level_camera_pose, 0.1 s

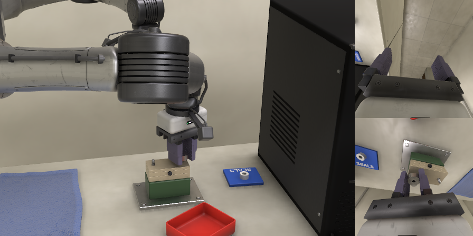R 14 554 1026, 0 100 0, -80 0 -60, 24. L -75 489 1341, 0 100 0, -23 0 97, 94. Camera 650, 0 42 91, 100 -1 0
R504638507500600500420500440024 L481622585500600500477500597094

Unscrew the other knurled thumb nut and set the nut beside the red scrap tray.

R504638507500600500457500410018
